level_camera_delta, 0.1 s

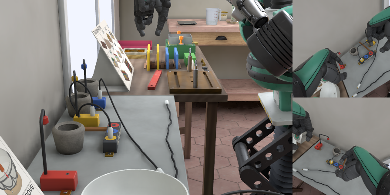R 10 160 1122, 5 93 -37, -100 3 -6, 15, tips 15 26 125, 15 69 126, 7 43 74, -10 40 66, -21 39 60. L 12 122 979, 0 100 1, 99 0 -12, 16, tips 15 -26 124, 15 -68 125, 6 -44 74, -9 -40 66, -21 -39 59. Base. Camera 1343, 0 30 95, 100 1 0

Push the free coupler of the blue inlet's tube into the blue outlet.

R498539462494498500499t500500500i500500500m500500499r500500499l500500500 L500500501500500500499t500500500i500500500m500500500r500500500l500500500 B500500500
